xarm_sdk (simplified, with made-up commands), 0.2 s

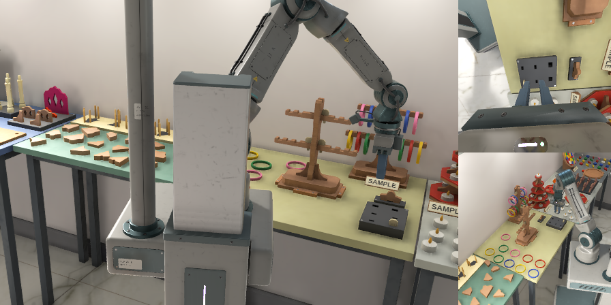R 291 -429 158, -1 -4 -100, 94 -33 0, 19. Base. Camera -1018 -86 692, 93 6 -36, 8 -100 4
arm.set_servo_cartesian([290.6, -429.4, 158.1, -179.9, 2.3, 70.7])
arm.set_gripper_position(149)
base.move(0.0, 0.0, 0.0)

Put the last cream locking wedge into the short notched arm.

arm.set_servo_cartesian([257.9, -448.9, 122.9, -179.7, 8.1, 70.7])
